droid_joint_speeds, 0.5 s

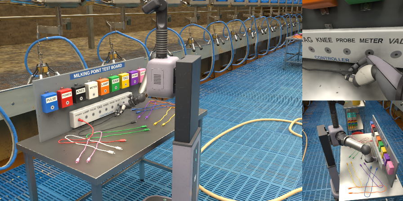R joints 100 60 17 112 -53 40 32, 436 -195 819, 29 71 -64, 90 -43 -7, 2, tips 13 28 104, 13 49 105, 6 37 54, -8 34 49. Torso joints 820. Base. Camera -466 1565 1530, 33 -90 -30, -94 -35 0

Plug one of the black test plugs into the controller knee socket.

[0.32, 0.11, -0.17, 0.17, 0.10, -0.11, -0.15, 1.00, 0.000, 0.000, 0.000, 0.000, 0.000, 0.000, 0.000, 0.001, -0.002, 0.000, 0.002, -0.003, 0.000, 0.000, 0.000, 0.000]
